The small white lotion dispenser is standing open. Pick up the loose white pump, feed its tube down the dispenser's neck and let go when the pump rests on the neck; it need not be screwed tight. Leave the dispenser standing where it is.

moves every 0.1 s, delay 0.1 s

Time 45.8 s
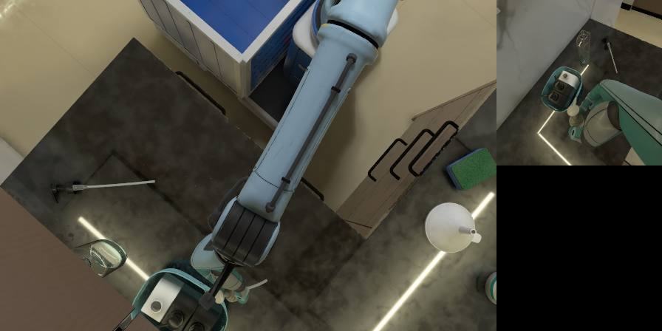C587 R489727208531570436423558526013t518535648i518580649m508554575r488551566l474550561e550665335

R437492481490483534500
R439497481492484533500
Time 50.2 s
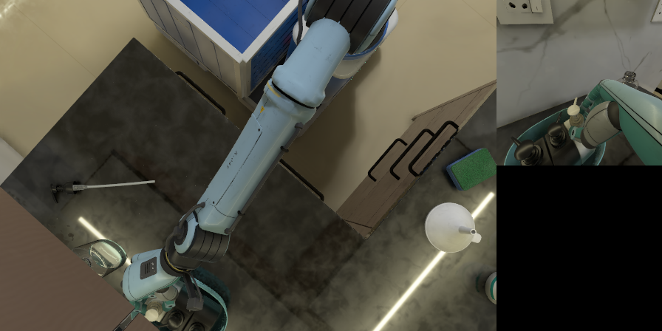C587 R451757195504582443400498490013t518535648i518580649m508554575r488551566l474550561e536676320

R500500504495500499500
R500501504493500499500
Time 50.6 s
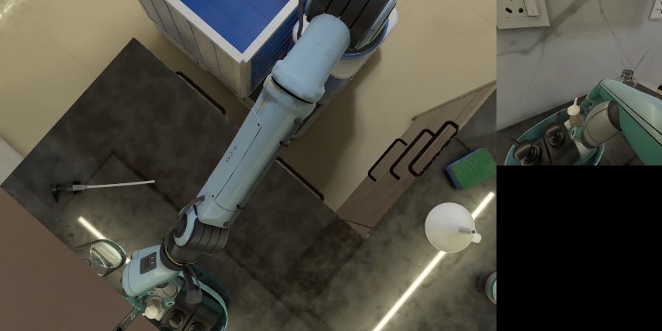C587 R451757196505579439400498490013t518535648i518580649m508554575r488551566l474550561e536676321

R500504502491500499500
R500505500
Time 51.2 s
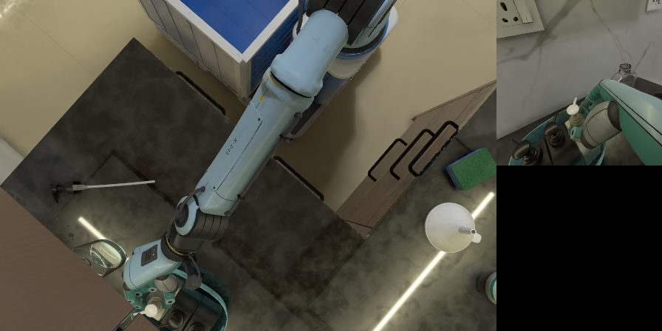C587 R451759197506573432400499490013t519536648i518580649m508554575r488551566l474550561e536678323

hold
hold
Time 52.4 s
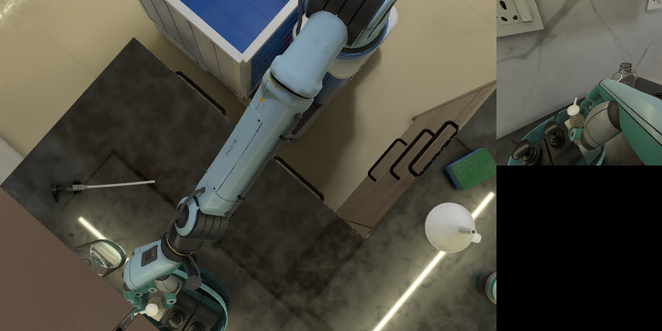C587 R451759196505573432400498491017t518533648i518583649m508554575r488551566l474550561e536678323

Rt500487500i500511500m500500507r500498505l500498504
Rt500489500i500511500m500499506r500498508l501498506
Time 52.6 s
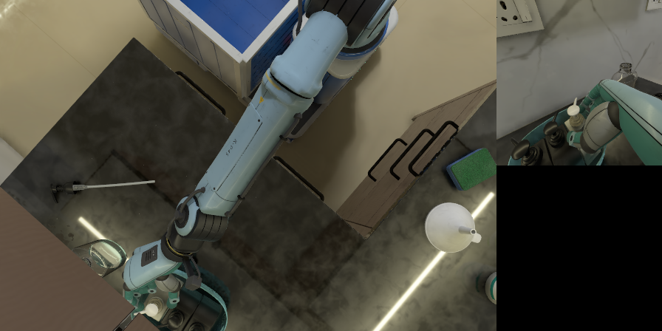C587 R451759196505573432400498491031t518523648i518590649m508553580r488550569l474548563e536678323

Rt500490500i500510500m500499505l501499505
Ri500505500m500499504r500500505
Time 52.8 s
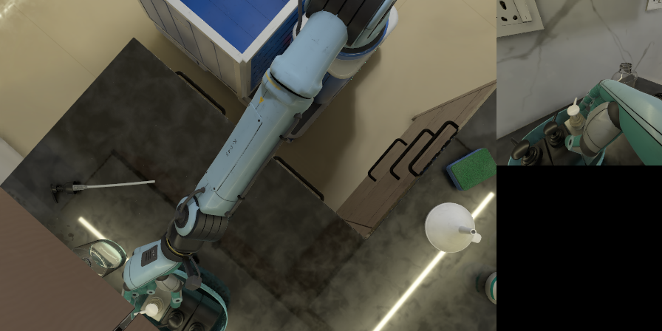C587 R451759196505573432400498491039t518518648i518596649m508553583r488549572l474547565e536678323

Ri500501500r500500502
Rl500500501
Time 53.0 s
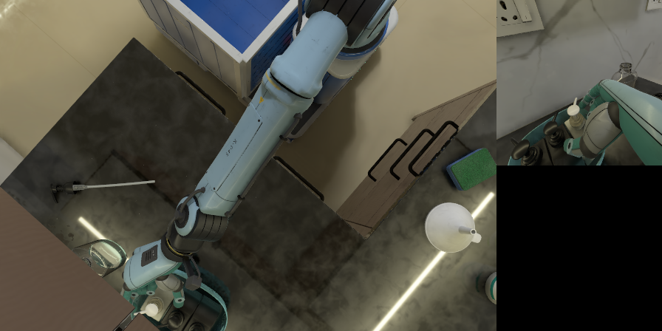C587 R451759196505573432400498491049t518511648i518603649m508552587r488548577l475546570e536678323

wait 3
R500500501
R500499502
R500498505
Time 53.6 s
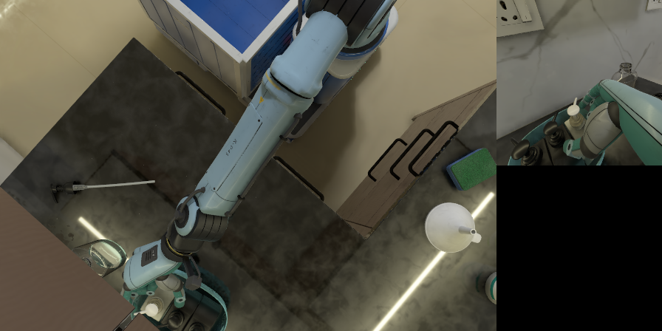C587 R451759196505573432400498491049t518510648i518602649m508552588r488548578l474546571e536678323

R500495509
R499490514
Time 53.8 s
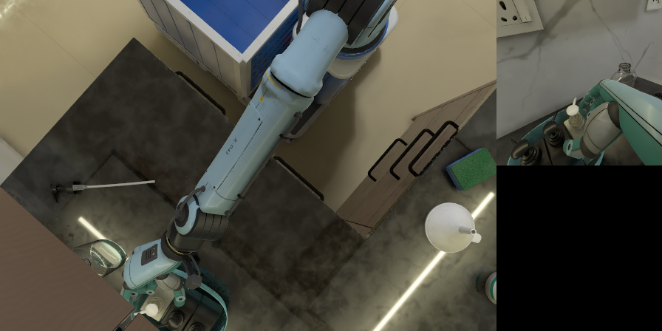C587 R451758197505573432400498491049t518510648i518602649m507552588r488548578l474546571e536678323

R498485520
R498479526
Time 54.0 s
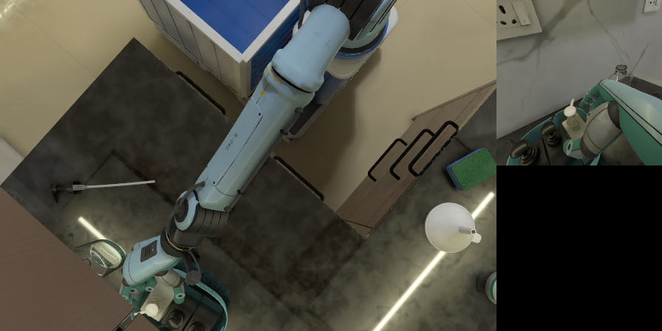C587 R451757199505573431400498491049t518510648i518602649m508552588r488548578l474546571e537677325

R498472530
R498467532
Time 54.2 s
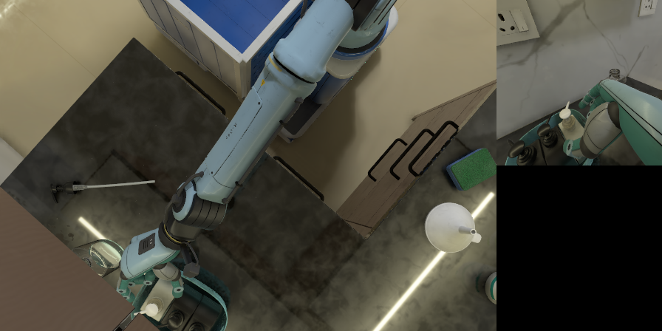C587 R451754203505573431400498491049t518510648i518602649m508552588r488548578l474546571e538674328

R497463531
R498464528500500500500
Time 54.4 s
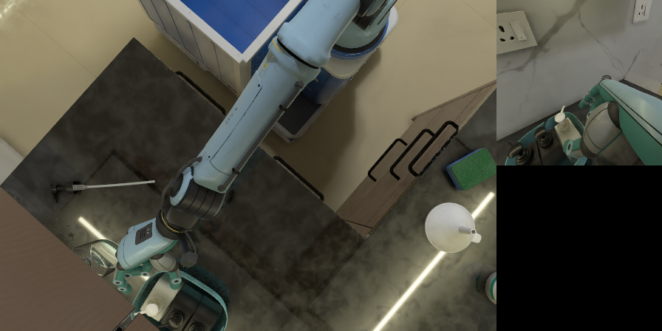C587 R450748209505572431400498491049t518510648i518602649m508552588r488548578l474546571e540670332

R498468523
R499475517
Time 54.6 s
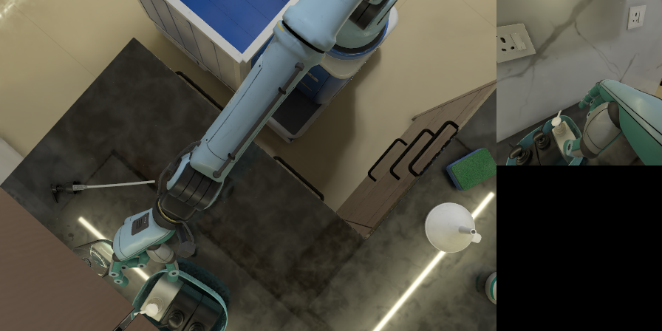C587 R450742213505572431400498491049t518510648i518602649m508552588r488548578l474546571e542667336

hold
hold
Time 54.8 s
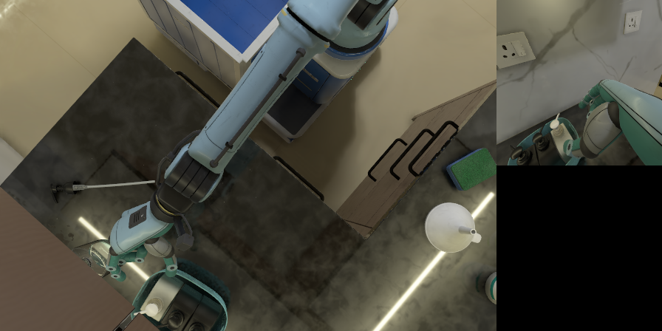C587 R450739216505572431400498491049t518510648i518602649m508552588r488548578l474546571e543665339

hold
hold
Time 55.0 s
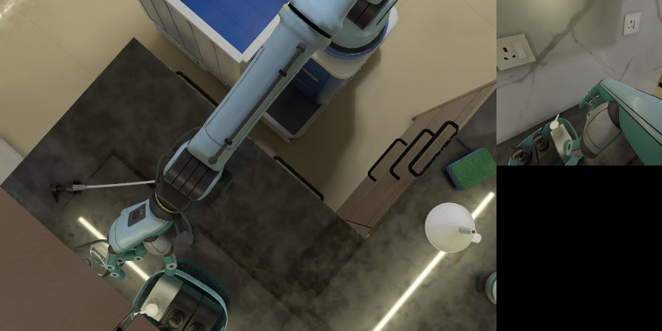C587 R450738216505572431400498491049t518510648i518602649m508552588r488548578l474546571e544664340

hold
hold
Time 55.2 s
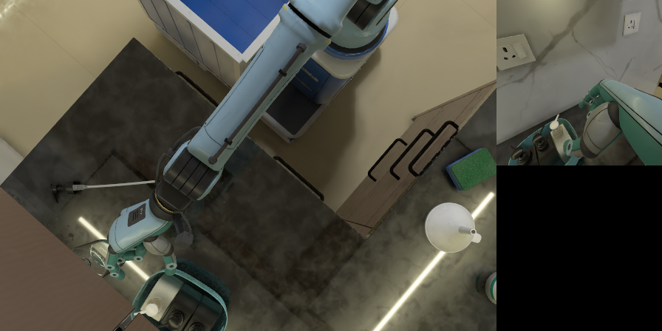C587 R450738216505572431400498491049t518510648i518602649m508552588r488548578l474546571e544664340

hold
hold
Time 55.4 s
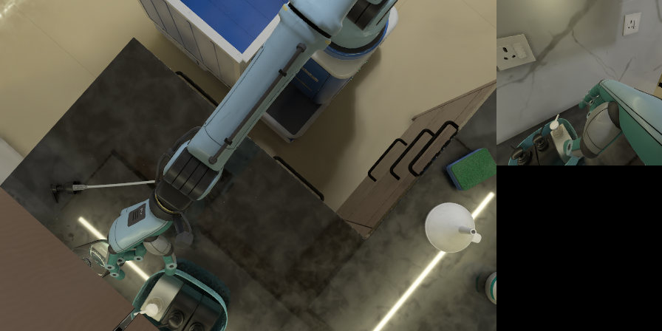C587 R450738216505572431400498491049t518510648i518602649m508552588r488548578l474546571e544664340

hold
hold
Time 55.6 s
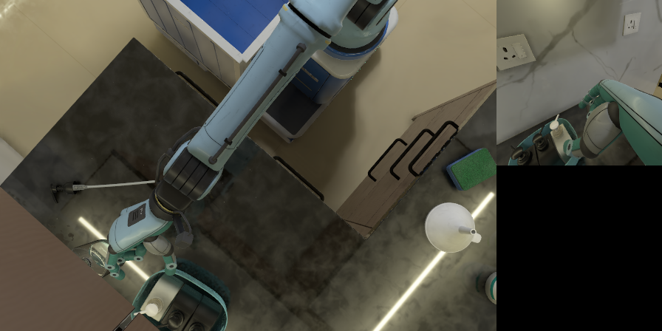C587 R450738216505572431400498491049t518510648i518602649m508552588r488548578l474546571e544664340

done
